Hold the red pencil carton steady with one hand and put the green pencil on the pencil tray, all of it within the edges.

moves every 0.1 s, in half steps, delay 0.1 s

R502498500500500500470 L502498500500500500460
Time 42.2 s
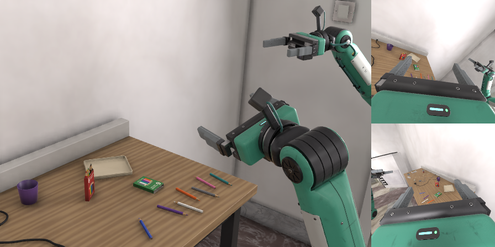C524 R568573555409506459459501591110e684632599 L524577432452507587579461547110e588658377

R494506494 L494502506498502500460
R481516485502502498500 L483510517492506503460
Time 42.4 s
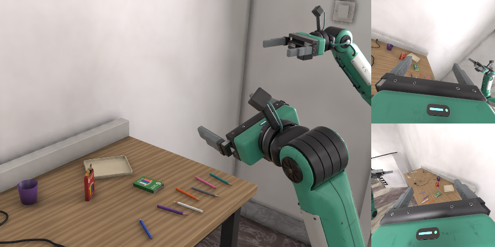C524 R568574555409506459459501591087e684633598 L523578433453508588580461546087e588657376

R462532473502504496500 L464520533484512503460
R443548460502504494500 L445528548478516503463
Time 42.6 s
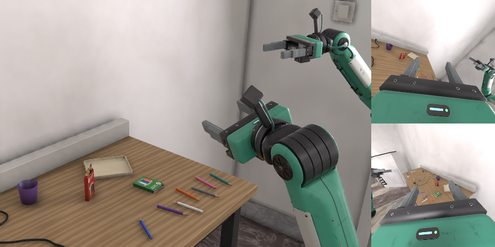C524 R565576553409508460460501592080e682633598 L521579435455510589581463545059e587657376

R431558453503504492500 L436534559474518504500
R428560451503506490500 L434536561474520506500
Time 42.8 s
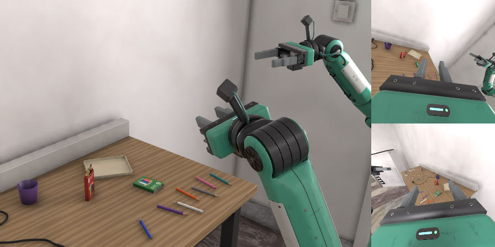C524 R558582548408511461461501592080e676637594 L514583441461518590585468543032e581653373

R430562451503506490500 L434536561472520506500
R430562451503506492500 L432536561472520506500
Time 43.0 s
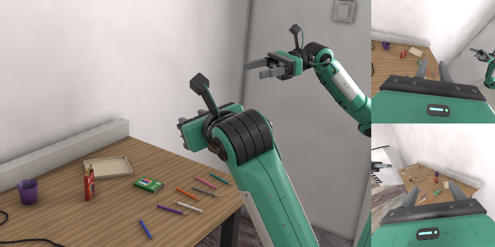C524 R549589542408515463463501593080e669640590 L506587448468526591588474539032e573649371

R431560453503506492500 L432536561472520506500e416440498
R431560453503506492500 L432536563472520504500e414438508
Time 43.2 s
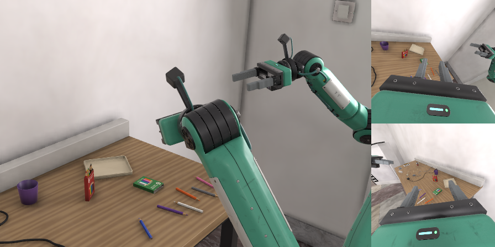C524 R539598535408519466466501594080e658645581 L496592457476538589593481533032e560639369

R431560453503506492500 L432536561470520504500e415436518
R433562452501506490500 L432534561470520506500e418440532
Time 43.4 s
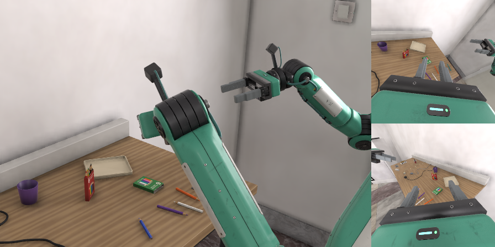C524 R531605530408522468468501595080e652647574 L488597463483548586595485527032e550632371

R433562452501506490500 L432534561472520506500e421446547
R431560453503506492500 L432534559472520506500e426452563
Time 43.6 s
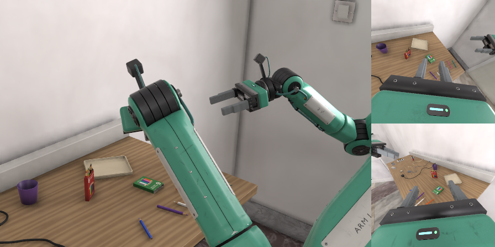C524 R525610526408525470469502595080e650648571 L482600469487554583597489522032e546629373

R431560453503506492500 L432534559472520506500e429456579
R431560453503506492500 L430532561472520506500e434458591
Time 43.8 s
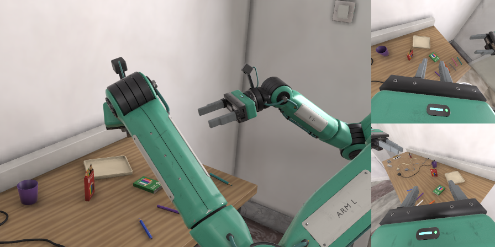C524 R516617520408529472472501596080e644649564 L474604475493563578599493515032e538623379

R431562453503506492500 L430532561472520506500e441456600
R431562453503506492500 L430532561472520506500e447452606
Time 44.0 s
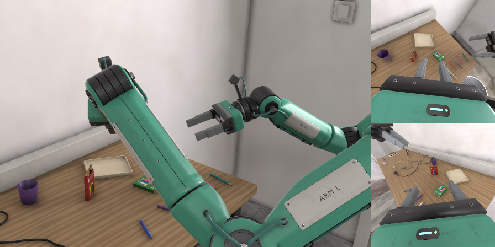C524 R506626513409533475474501597080e636649554 L463610483499572569600496506032e527616395

R431562455501506492500 L430534559472520508500e451446610
R431564457501506492500 L432538559472520508500
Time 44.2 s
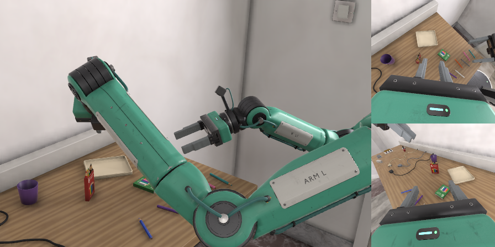C524 R498633508409536478476501597080e630648547 L455614489503579561600498498032e522610406

R433564462503504492500 L439546552474518506500
R438566466502504494500e445456488 L449556544478516505500
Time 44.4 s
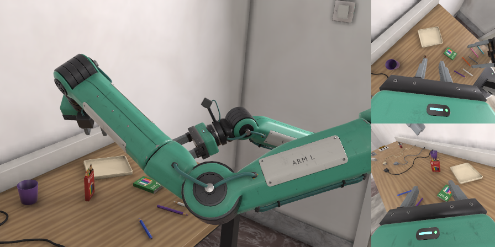C524 R490641503410539480478500597080e625646541 L448620495506585553600499491032e518604418

R448558475e449448518 L466556530486510505500
R463544492e464464506 L487548517
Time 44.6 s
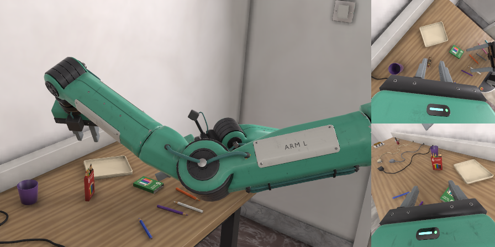C524 R483648500411540481479500598080e619640543 L443627499507588548599499487032e517600425

R482524499500500500500 L500530504498500502500
R498508500 L504510500
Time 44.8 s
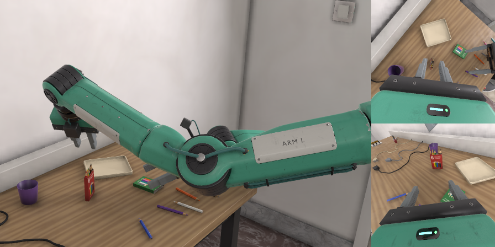C524 R481651500411541481479500598080e618639542 L443630499507588547599499487032e517601426

hold
hold
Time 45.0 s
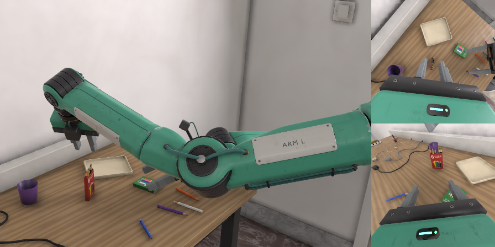C524 R481652500411541481479500598080e618639542 L443631499506588547599500487032e518601426

hold
hold
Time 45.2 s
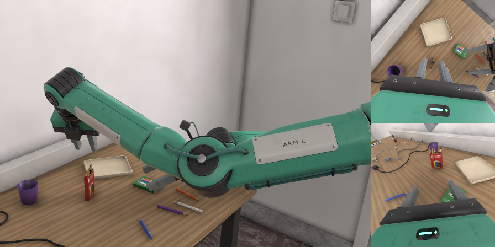C524 R481652500411541481479500598080e618639542 L443631499506588547599500487032e518601426

R502496500 L504496500
R504494500 L506492500
R504494500
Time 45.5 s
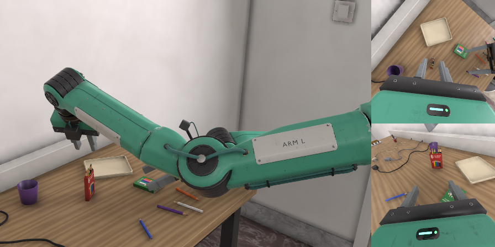C524 R481652500411541481479500598080e618639542 L443631499506588547599500487032e518601426

hold
hold
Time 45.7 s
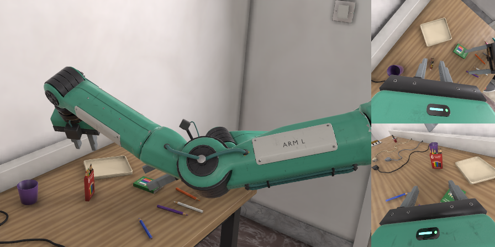C524 R481651500411541481479500598080e618639542 L443630499506588547599500487032e518601426

L506508500500500500496
L506520500
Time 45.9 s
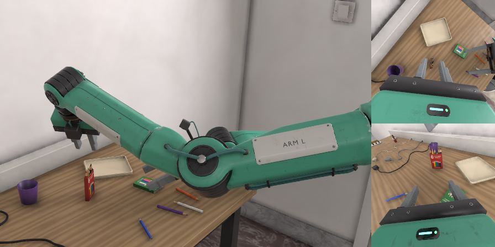C524 R481651500411541481479500598080e618639542 L443631499506588547599500487032e518602426

L506538500500498500497
L508552499
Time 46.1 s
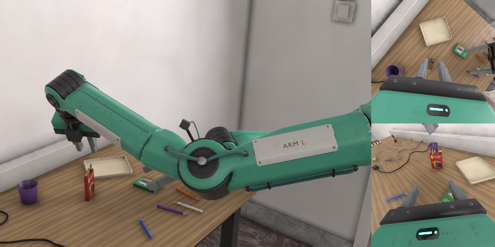C524 R481651500411541481479500598080e618639542 L443634499506588547599500487025e518604425

L508558499
L506558500
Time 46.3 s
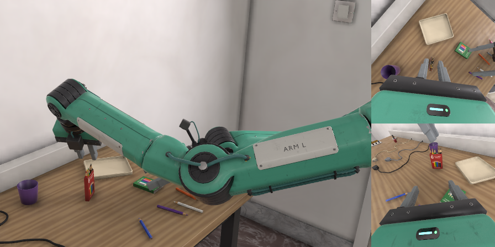C524 R481651500411541481479500598080e618639542 L444639499506588547599500487025e519605425

L504548500
L504536500
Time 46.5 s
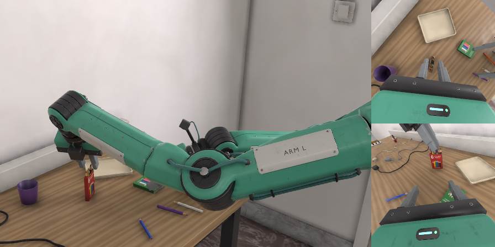C524 R481651500411541481479500598080e618639542 L444646499506588547599500487025e520608425

L504522500
L504510500
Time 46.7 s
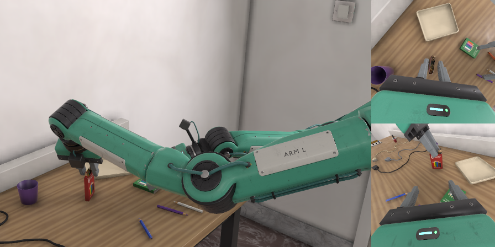C524 R481651500411541481479500598080e618639542 L444651499506588547599500487025e521610425

hold
hold
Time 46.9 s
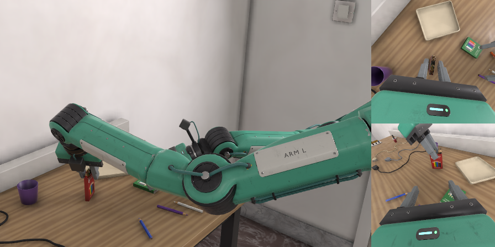C524 R481651500411541481479500598080e618639542 L444652499506588547599500487025e521610425

L502498500498498502496
hold
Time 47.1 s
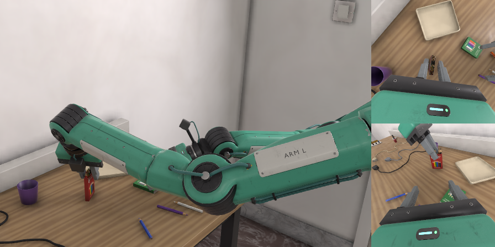C524 R481651500411541481479500598080e618639542 L444652499506588547599500488023e521610425

L504496500500500500496
hold
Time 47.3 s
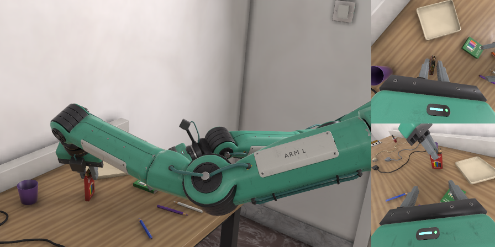C524 R481651500411541481479500598080e618639542 L444652499505589546599500488021e521610425

L504496500500500500496
hold
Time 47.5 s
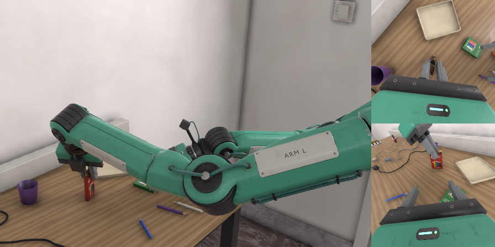C524 R481651500411541481479500598080e618639542 L444652499506588546599500488012e521610425

L504498500500500500497
hold
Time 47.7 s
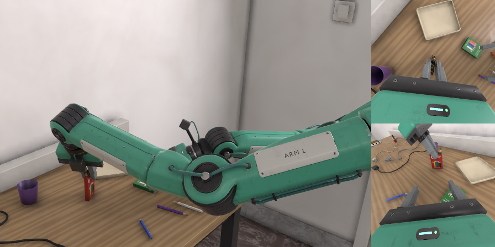C524 R481651500411541481479500598080e618639542 L444652499506588546599500488010e521610425

L504496500500500500497
hold
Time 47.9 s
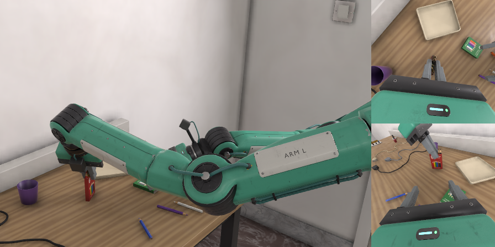C524 R481651500411541481479500598080e618639542 L444652499506588546599500488010e521610425

hold
L504484500
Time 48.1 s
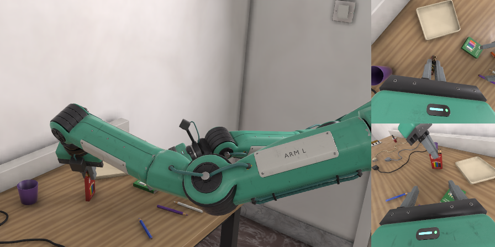C524 R481651500411541481479500598080e618639542 L444652499506588546599500488009e521610425

L512472499500498500500
L536474502500488500500e512526471
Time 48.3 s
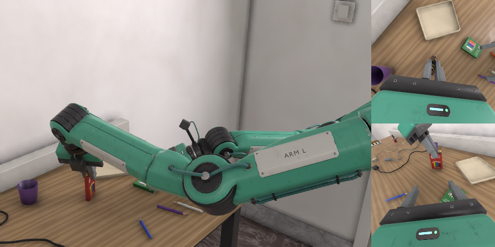C524 R481651500411541481479500598080e618639542 L444651499506588546599500488009e521610425

L564486502500478500500e525552448
L578492499500474500500e530554438
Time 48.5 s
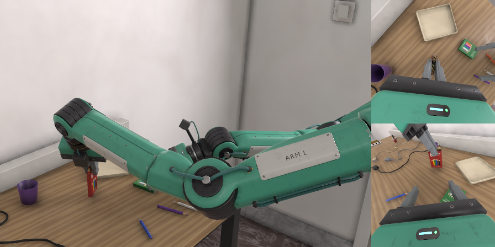C524 R481651500411541481479500598080e618639542 L447648499504588546600500492009e522612421

L580494501500472500500e530546442
L576498501500474500500e529540452
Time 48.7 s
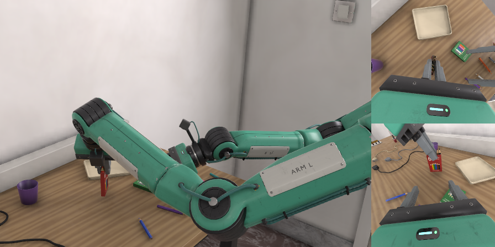C524 R481651500411541481479500598080e618639542 L456647499499588547600500502009e525619413

L568502501500476500500
L546512501500484498500
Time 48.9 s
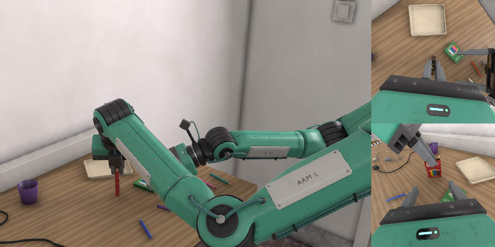C524 R481651500411541481479500598080e618639542 L464647499494589546599501513009e528623407

L524520500500492498500
L512518501
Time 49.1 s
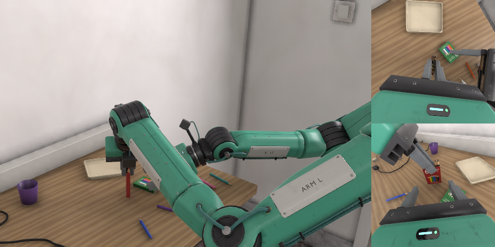C524 R481651500411541481479500598080e618639542 L469649499491589545598500519009e530626404

L506512500
hold
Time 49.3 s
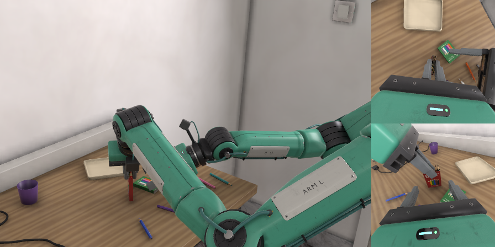C524 R481651500411541481479500598080e618639542 L470651499490589545598500521009e531627404

L502498500
hold
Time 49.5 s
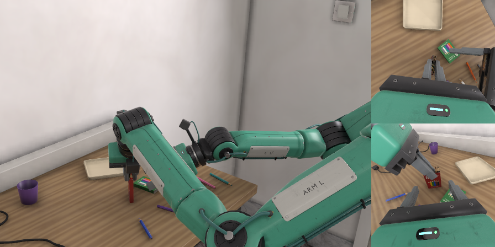C524 R481651500411541481479500598080e618639542 L470652499491589545598500521009e532627404

hold
R502498500500500500496 L502498500500500502513
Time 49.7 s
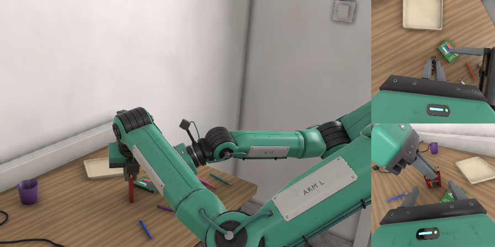C524 R481651500411541481479500598080e618639542 L470652499491589545598500521009e532627404

hold
R502496500500500500496 L502498500500500500500
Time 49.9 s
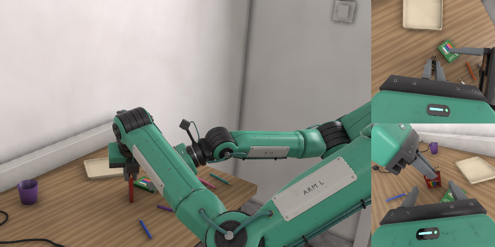C524 R481651500411541481479500598076e618639542 L470652499490588546598500521022e532627403

R504496500500500500496
hold
